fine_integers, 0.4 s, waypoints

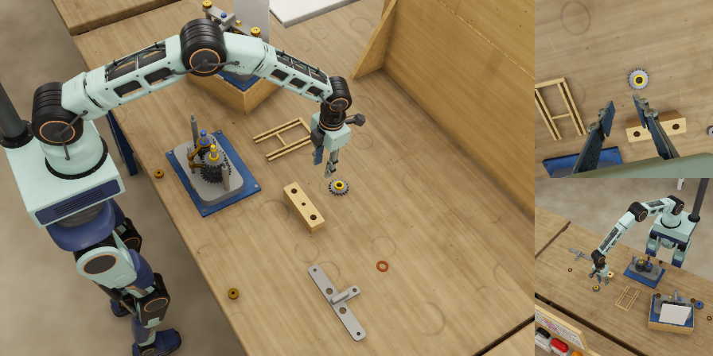R 623 -218 84, -1 1 -100, 4 -100 -1, 42. Base. Camera 28 -932 1301, 29 50 -81, 87 -50 0
62286,-21831,8362,-31311,-663,229,4217,0,0,0

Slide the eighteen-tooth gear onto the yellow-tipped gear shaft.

65541,-26219,6962,-31388,-40,53,4217,5,3,0
